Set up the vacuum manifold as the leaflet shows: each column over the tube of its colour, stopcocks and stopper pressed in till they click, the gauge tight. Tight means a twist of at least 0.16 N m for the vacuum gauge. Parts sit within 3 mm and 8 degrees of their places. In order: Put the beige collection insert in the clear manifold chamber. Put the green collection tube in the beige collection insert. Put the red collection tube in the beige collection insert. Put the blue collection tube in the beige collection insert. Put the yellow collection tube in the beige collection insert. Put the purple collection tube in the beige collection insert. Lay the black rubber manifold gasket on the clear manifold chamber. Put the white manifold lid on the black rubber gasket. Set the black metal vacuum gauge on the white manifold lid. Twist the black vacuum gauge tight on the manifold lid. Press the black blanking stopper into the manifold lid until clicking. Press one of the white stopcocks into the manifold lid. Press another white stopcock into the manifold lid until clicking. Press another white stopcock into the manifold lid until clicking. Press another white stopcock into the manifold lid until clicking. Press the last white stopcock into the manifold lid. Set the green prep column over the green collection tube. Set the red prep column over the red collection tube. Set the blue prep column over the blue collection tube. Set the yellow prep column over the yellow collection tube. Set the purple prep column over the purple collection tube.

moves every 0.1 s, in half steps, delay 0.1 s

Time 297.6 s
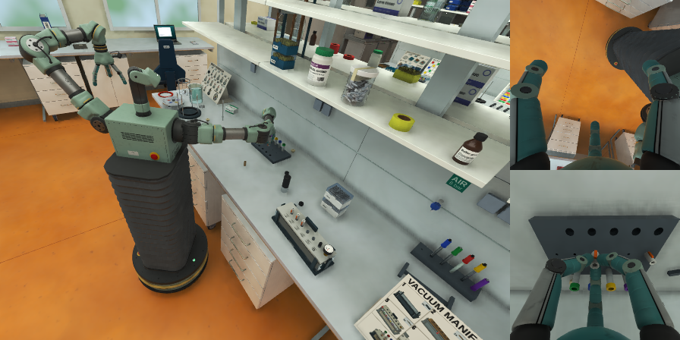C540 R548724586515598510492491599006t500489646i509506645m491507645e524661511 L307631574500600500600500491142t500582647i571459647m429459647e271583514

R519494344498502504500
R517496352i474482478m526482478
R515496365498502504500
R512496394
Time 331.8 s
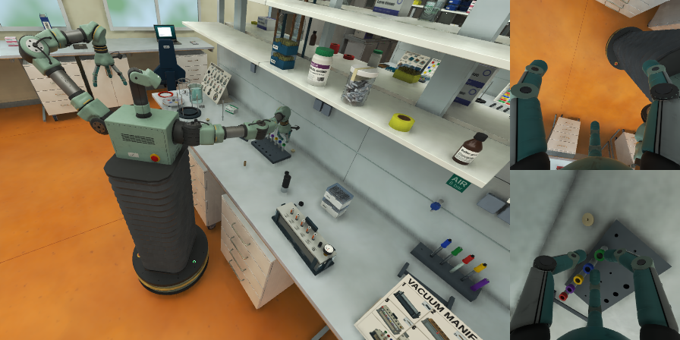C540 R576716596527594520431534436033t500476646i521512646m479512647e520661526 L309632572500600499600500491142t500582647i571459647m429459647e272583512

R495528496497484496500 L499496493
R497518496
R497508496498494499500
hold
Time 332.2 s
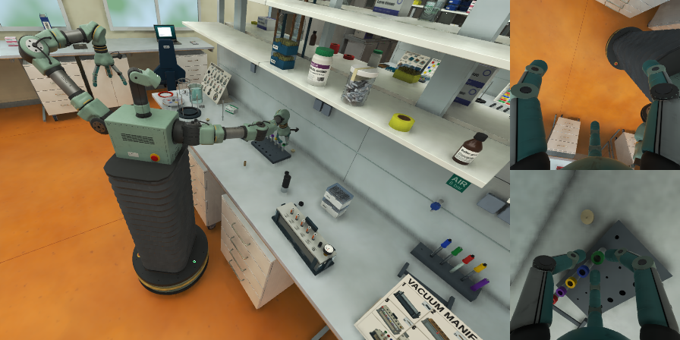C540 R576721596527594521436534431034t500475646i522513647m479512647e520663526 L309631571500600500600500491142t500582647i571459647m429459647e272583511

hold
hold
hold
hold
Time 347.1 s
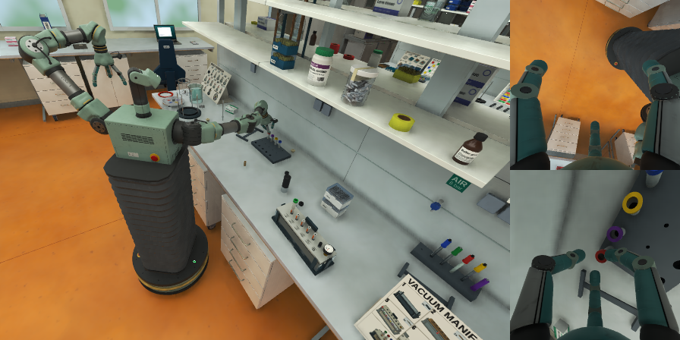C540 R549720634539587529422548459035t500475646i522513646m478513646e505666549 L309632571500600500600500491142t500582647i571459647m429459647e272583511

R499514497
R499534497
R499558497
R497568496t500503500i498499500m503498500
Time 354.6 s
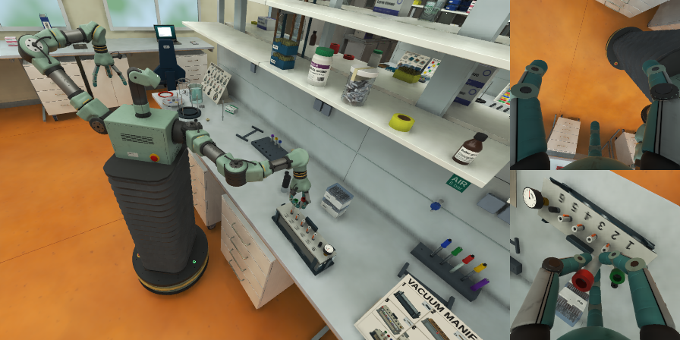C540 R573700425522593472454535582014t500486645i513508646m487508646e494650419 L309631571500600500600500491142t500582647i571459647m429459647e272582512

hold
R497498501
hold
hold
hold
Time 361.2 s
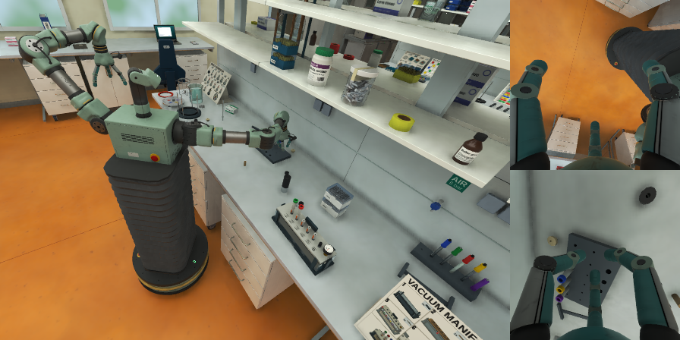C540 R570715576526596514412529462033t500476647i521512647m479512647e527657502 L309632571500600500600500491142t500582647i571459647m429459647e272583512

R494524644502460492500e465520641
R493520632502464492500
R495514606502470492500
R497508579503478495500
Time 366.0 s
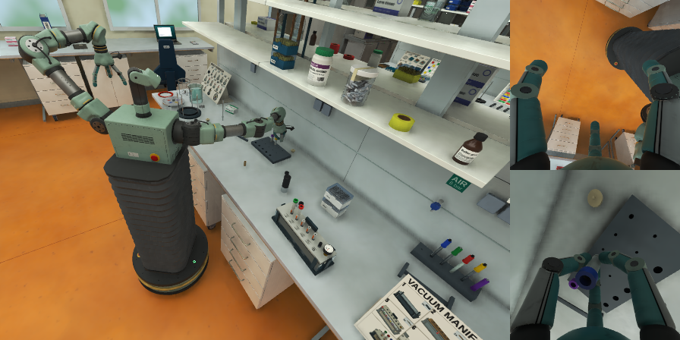C540 R570719602526594522427534441013t500485646i514507646m487507646e520660526 L309632571500600500600500491142t500582647i571459647m429459647e272583511

R520466376501528507500i488495494m513495493
R522466364500530509500
R524466356500532509500
R523468353498534508500
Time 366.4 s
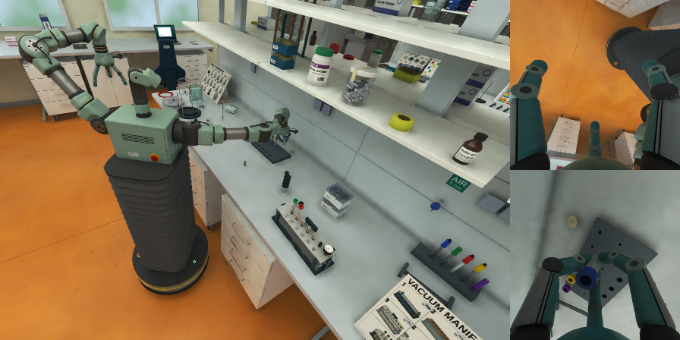C540 R574714581525595518416531454013t500486646i514507646m488507646e526657505 L309631571500600500600500491142t500582647i571459647m429459647e272583511

R522470350498536508500
R520470350498536508500
R518468349498534508500
R516468350499534506500
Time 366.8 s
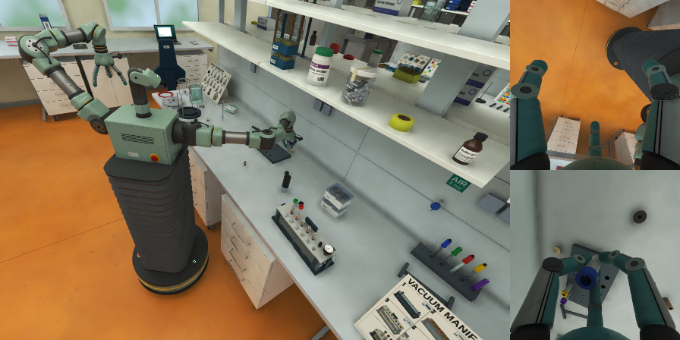C540 R578709555524596512407526474013t500486646i514507646m488507646e527653485 L309632571500600500600500491142t500582647i571459647m429459647e272583512

R514468349497536505500e487488398
R512468348497536505500
R510468347497536505500
R509470349498536504500
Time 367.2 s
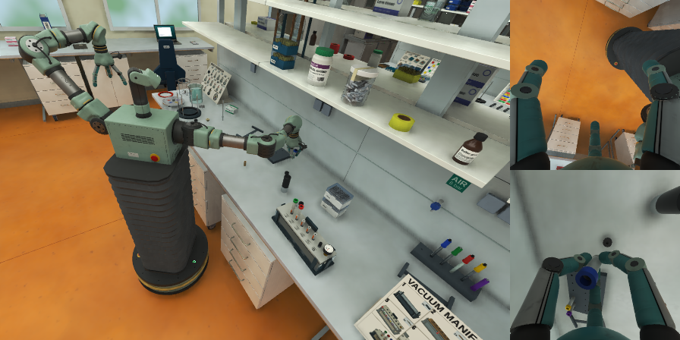C540 R581704528523597506403523494013t500486646i514507646m488507646e524651466 L309632571500600500600500491142t500582647i571459647m429459647e272583512

R508470348498536504500e468482411
R503470348498536504500e467484417
R501468347496536503500e466486423
R499468348497536501500e464482427
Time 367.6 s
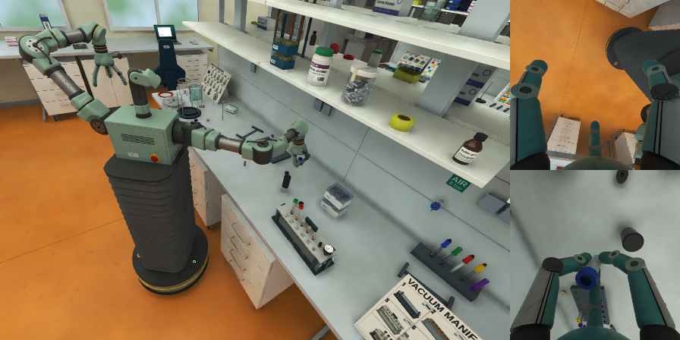C540 R583699501521598500403521515013t500486646i514507646m488507646e519648451 L309632571500600500600500491142t500582647i571459647m429459647e272583512

R499468348497536501500e459484429
R494470348497536501500
R494468348497536501500
R491468346496536500500
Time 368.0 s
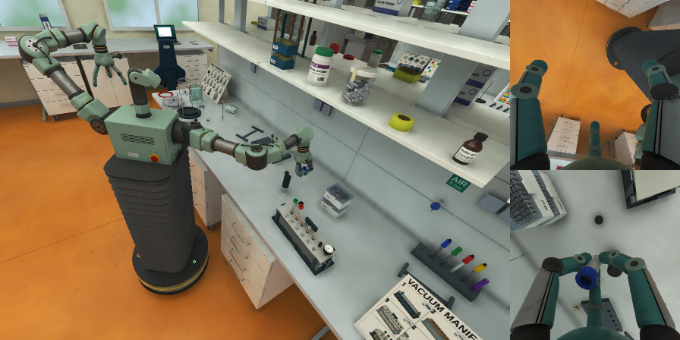C540 R583694474520598494409521536013t500486646i514507646m488507646e511644438 L309632571500600500600500491142t500582647i571459647m429459647e272583512

R490468348496534498500e458480448
R487470349496534498500e460484454
R486472351496534498500e462488459
R485474357496534498500
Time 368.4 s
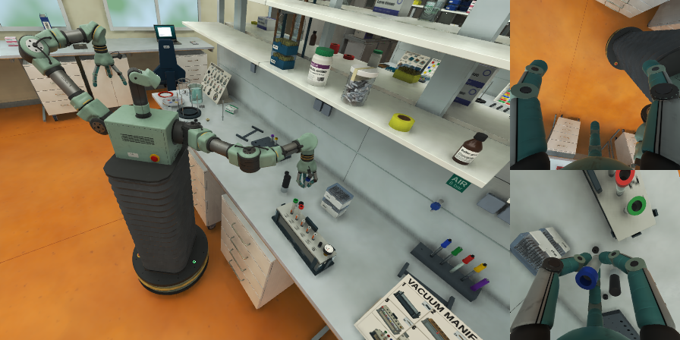C540 R581689447519598488419522554013t500486646i514507646m488507646e504641430 L309632571500600500600500491142t500582647i571459647m429459647e272583512

R486476364497532496500
R487482376497530496500
R487490394497526496500
R489508426496518498500
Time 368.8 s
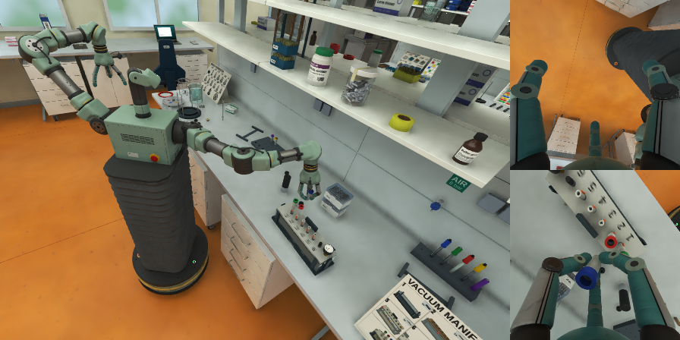C540 R579686424517597484431524568013t500486646i514507646m488507646e500639426 L309632571500600500600500491142t500582647i571459647m429459647e272583512

R494528457
R498554481498504499500
R499570493e495556488
R498570499
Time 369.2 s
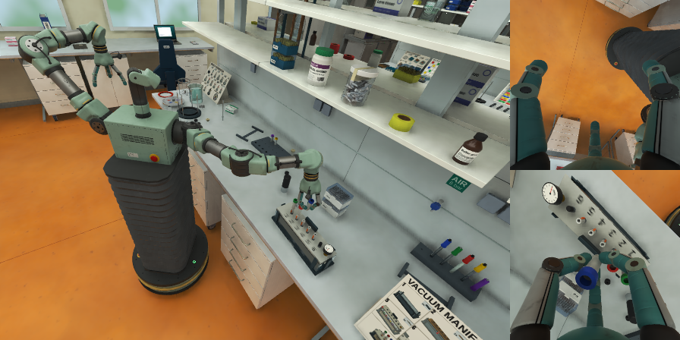C540 R578692416517597482435525572013t500486646i514507646m488507646e499644424 L309632571500600500600500491142t500582647i571459647m429459647e272583512

R497554501
R497530501
R496510500
hold
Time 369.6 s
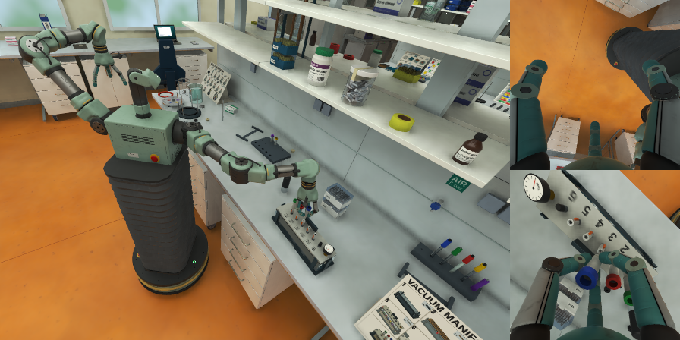C540 R578701416517597481436525572013t500486646i514507646m488507646e498650423 L309631571500600500600500491142t500582647i571459647m429459647e272583512

hold
hold
hold
hold
R499498502
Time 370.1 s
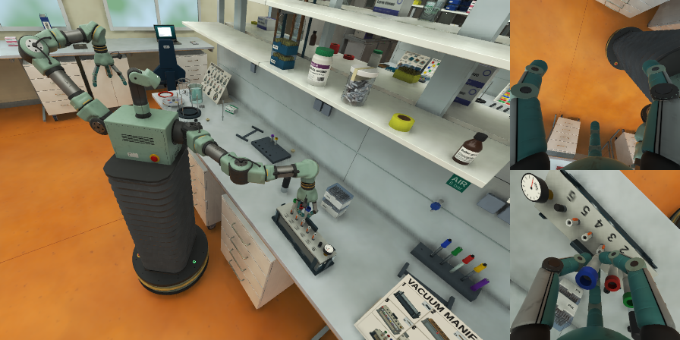C540 R578701416517597481436525572013t500486646i514507646m488507646e498650423 L309631571500600500600500491142t500582647i571459647m429459647e272583512

hold
Rt500506497i487496494
hold
hold
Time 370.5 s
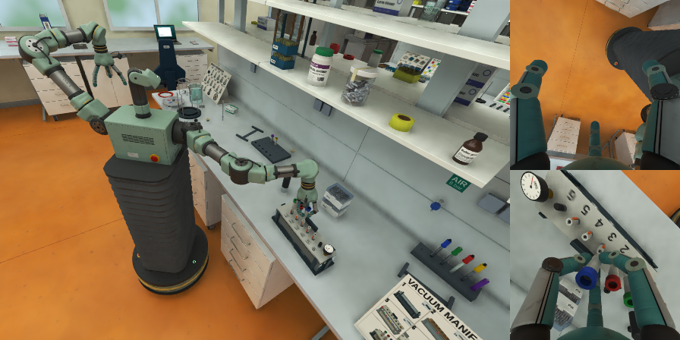C540 R578702416517597481436525572013t500486645i513508646m488507646e499650423 L309632571500600500600500491142t500582647i571459647m429459647e272583512

R498504499497500496500
R500512500496500494500
R500518500
R498518499497500496500
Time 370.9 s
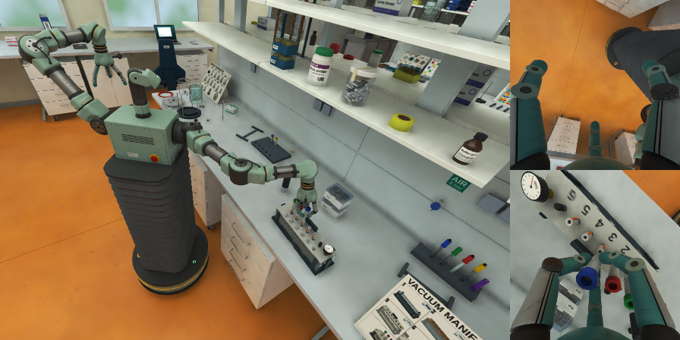C540 R579703416519596480436528572013t500486645i513508646m488507646e498652422 L309631571500600500600500491142t500582647i571459647m429459647e272583512

R498522499
R498524499
R498522499i488495494m514495493
R498516499
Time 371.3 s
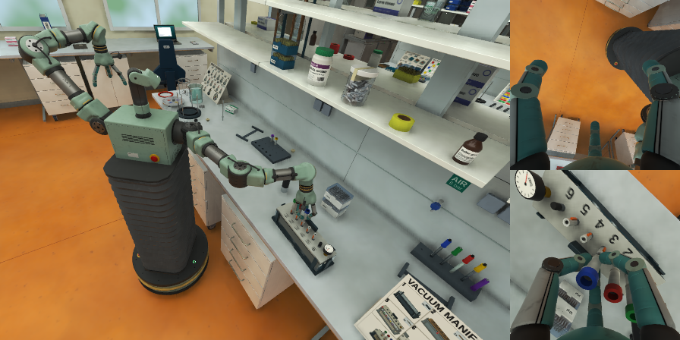C540 R579708416520596479436529572013t500486645i513508646m488507646e497655422 L309631571500600500600500491142t500582647i571459647m429459647e272583512

R496508498
hold
hold
R497498501
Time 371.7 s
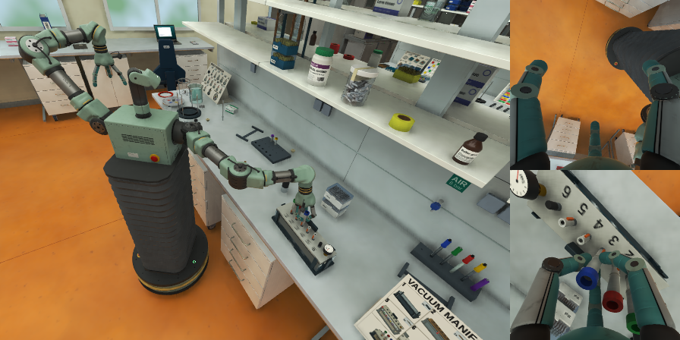C540 R579710416520596479436529571013t500486645i514508646m488507646e497655422 L309631571500600500600500491142t500582647i571459647m429459647e272583512

hold
Rt500504498i491496495m511496494
Rt500501500i497499499m504499499
R498496499t500499500i501500500m499500500
Rt500498500i501501500m498501500
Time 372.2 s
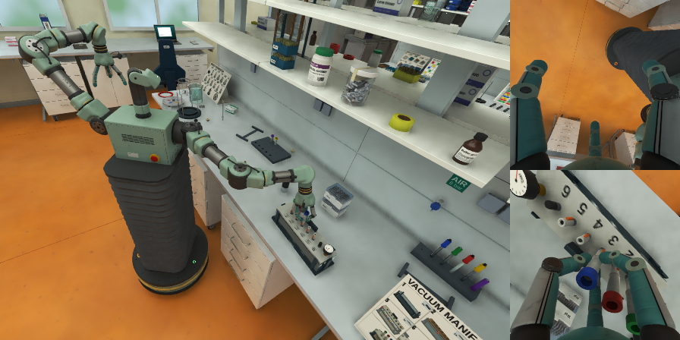C540 R579710416520596479436529572015t500485646i514508646m487508647e497656422 L309631571500600500600500491142t500582647i571459647m429459647e272583512

Rt500497500i502502500m497502500
Rt500496500i503502500m497502500
Rt500495500i504503500m495503500
Rt500496501
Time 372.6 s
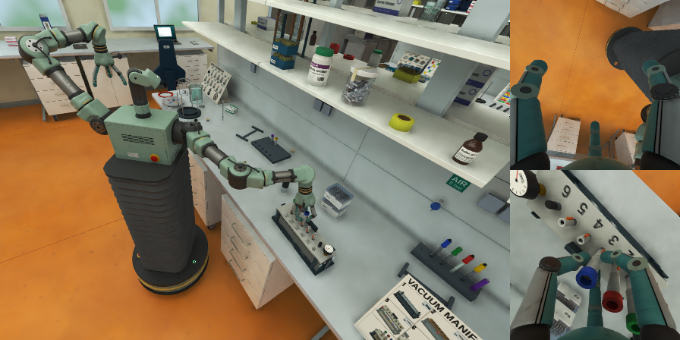C540 R579710416520596479436529572022t500481646i517510646m484510647e497656422 L309632571500600500600500491142t500582647i571459647m429459647e272583512

Rt500497501m497502500
Ri501501500m498501500
R498494499t500499500i501500500
R498482499t500499500
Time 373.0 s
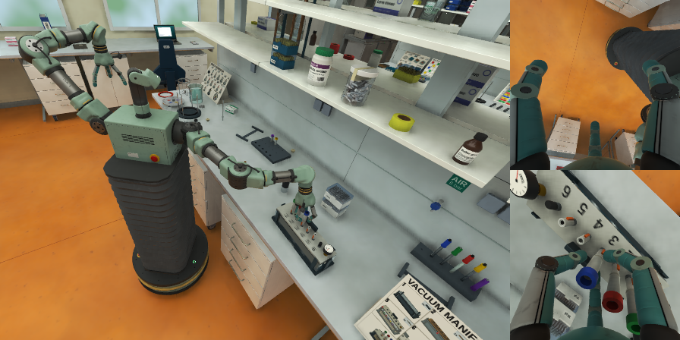C540 R579710416520596479436529572030t500477647i520512646m480512646e497655422 L309631571500600500600500491142t500582647i571459647m429459647e272583512

R496464498
R496440500
R496422500e503454504
R497412501e507450508
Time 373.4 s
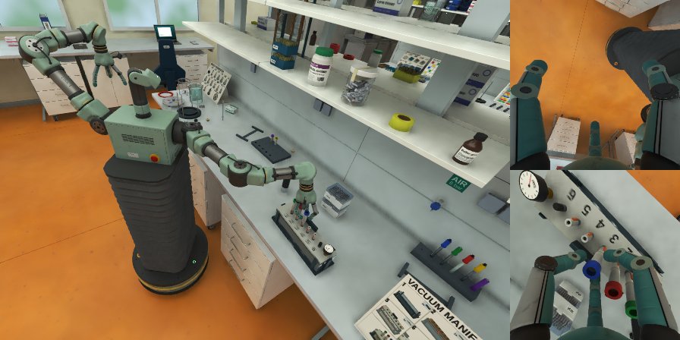C540 R579701416520596479436529571030t500477647i520511647m480512646e497650422 L309631571500600500600500491142t500582647i571459647m429459647e272583512

R498416504
R497438519502496501500
R496462540502490501500
R492486572503484504500
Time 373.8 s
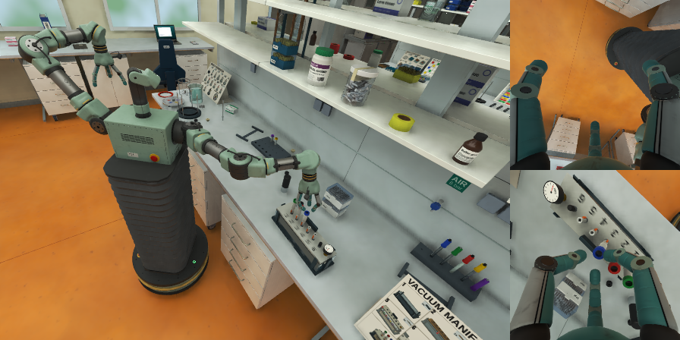C540 R579690419520596480435528570030t500477647i520511647m480512646e498643423 L309632571500600500600500491142t500582647i571459647m429459647e272582512

R489498599503478504500
R487506623503472504500
R486510633503468504500t500499500e517510515
R486514642504468502500e523520520
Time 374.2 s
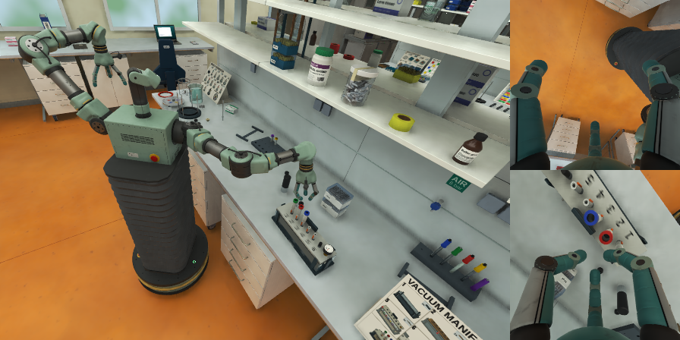C540 R577691439521597484424526559031t500477647i520511647m480512646e499642425 L309631571500600500600500491142t500582647i571459647m429459647e272583512

R484518646505468503500
R485518649505466503500
R485518649505466503500
R485518649504464502500e544520551
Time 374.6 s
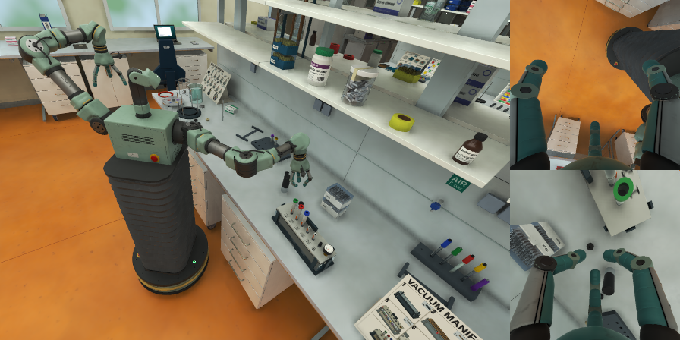C540 R575694465522597491413524543031t500476647i520511647m480512646e505645430 L309631571500600500600500491142t500582647i571459647m429459647e272583512

R484520650504464500500i501501500m499500500
R484520650504466500500
R485518649504466500500
R485518649503466499500e547518576
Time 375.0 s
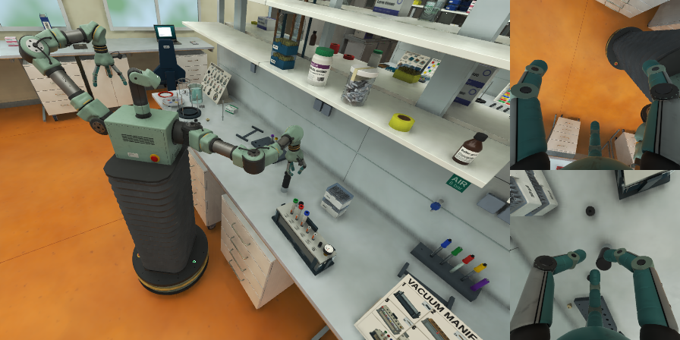C540 R573698492523597497406523524032t500476647i521512647m479512647e513648441 L309632571500600500600500491142t500582647i571459647m429459647e273583512

R485518649504466497500e546520583
R484518650504464497500e544520588
R485518649504464497500e539512593
R485518649504466495500e537512598
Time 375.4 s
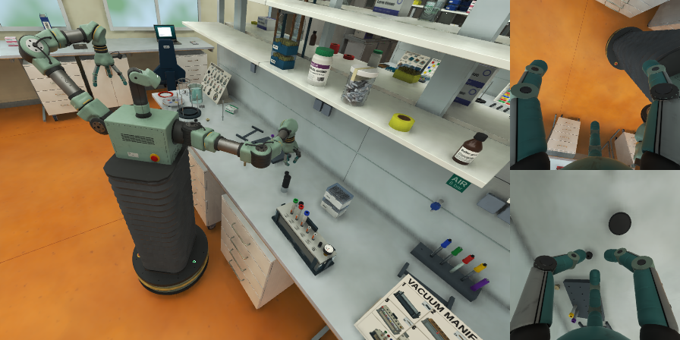C540 R571702519524597504403523504032t500476647i521512647m479512647e521651457 L309632571500600500600500491142t500582647i571459647m429459647e272583512

R485518649504466495500e532512603
R485518649503466495500
R483518648503466495500
R483518648504466493500
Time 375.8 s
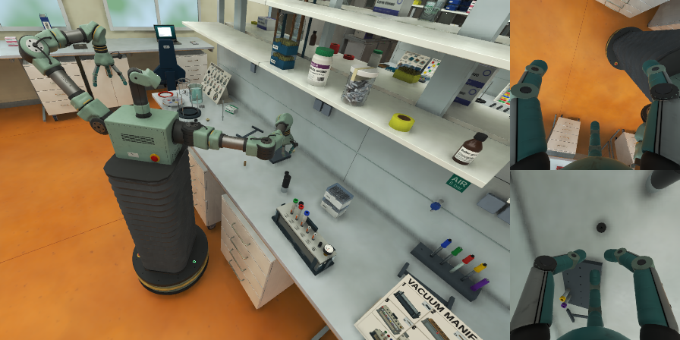C540 R568706546525596510405526484032t500476647i521512647m479512647e526653475 L309632571500600500600500491142t500582647i571459647m429459647e272583512

R485518649504466493500t500499500i501500500m499501500
R485518649504466493500
R485518649504466491500
R483518648504466491500
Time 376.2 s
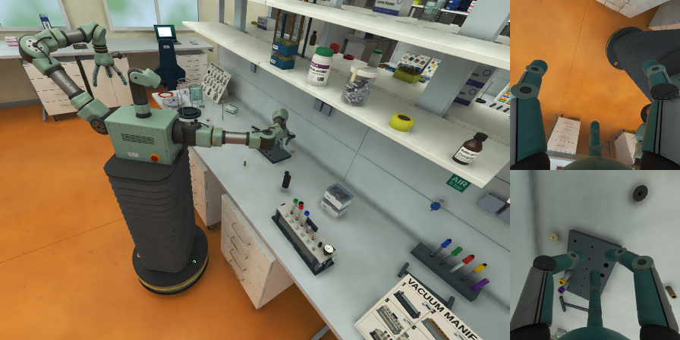C540 R566710573525595517411530465034t500475647i522512647m478513647e527655497 L309632571500600500600500491142t500582647i571459647m429459647e272583512

R485518644503468490500e479512630
R486520638503470490500e471510633
R487522632503470490500
R486524620503472490500
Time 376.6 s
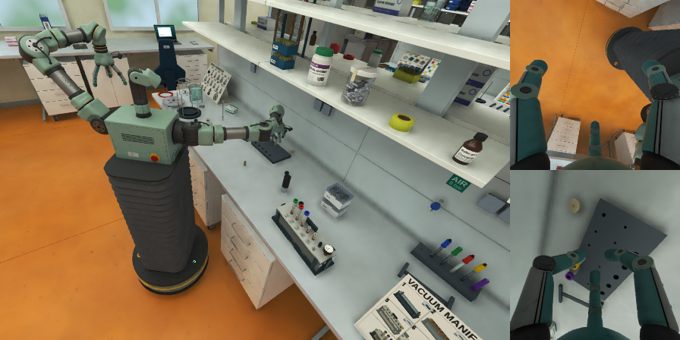C540 R564714599526594523421535449034t500475647i522512647m478513647e523657519 L309632571500600500600500491142t500582647i571459647m429459647e272583511

R488530606503476490500
R492528576502484492500
R495526547503490495500
R496516518
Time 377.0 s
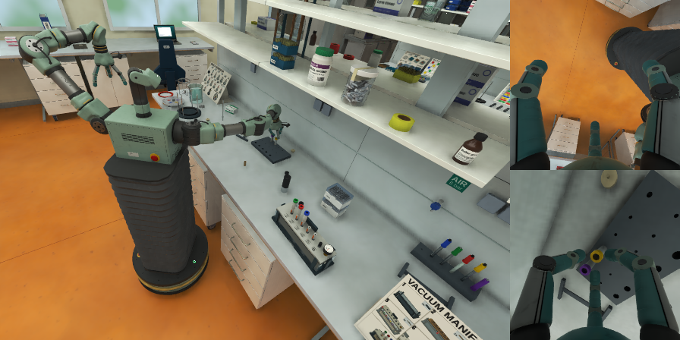C540 R563720615527592527429538441034t500475647i522512647m478513647e515661535 L309632572500600500600500491142t500582647i571459647m429459647e272583511

R498506504501498498500
hold
R497496496
hold
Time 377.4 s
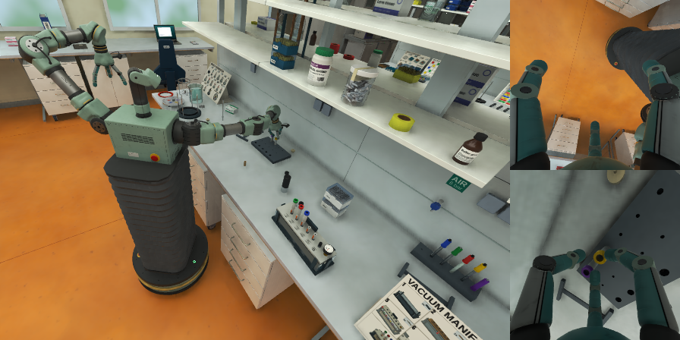C540 R563721616528592527430539440034t500475647i522512647m478513647e514661536 L309631571500600500600500491142t500582647i571459647m429459647e272583511

R496496498
hold
hold
R497512496
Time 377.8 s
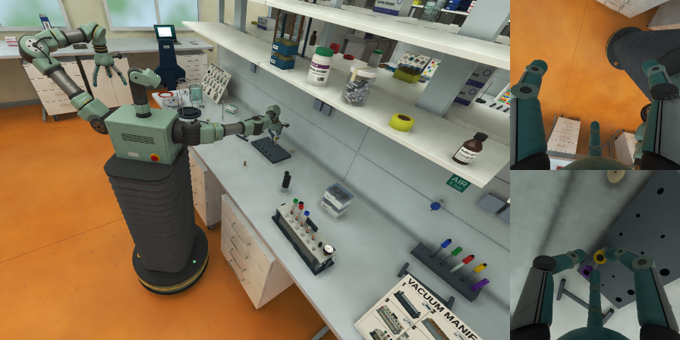C540 R563721616528592527430539440034t500475647i522512647m478513647e514661536 L309632571500600500600500491142t500582647i571459647m429459647e272583511

R495532496
R495554496
R497562496t500504500i497498500m503498500
R497558496t500503499i496498499m504498499
